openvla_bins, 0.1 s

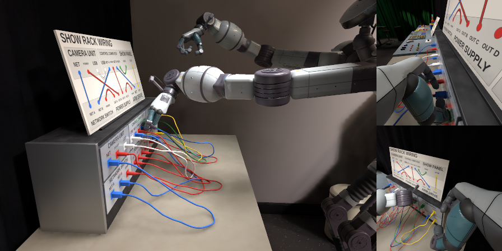R 16 -370 1363, 12 97 -21, -97 6 -25, 21, tips 24 29 133, 25 87 135, 8 54 93. L -171 15 1065, -46 87 16, -6 -21 97, 16, tips 27 -31 132, 26 -81 135, 9 -55 91. Base. Camera 1275, -1 -96 -26

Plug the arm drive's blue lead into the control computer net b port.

128 128 128 128 128 128 45 128 128 128 128 128 128 128 128 128 132 122 127 128 134 129 51 128 133 129 127 123 128 128 128 128 128 128 128
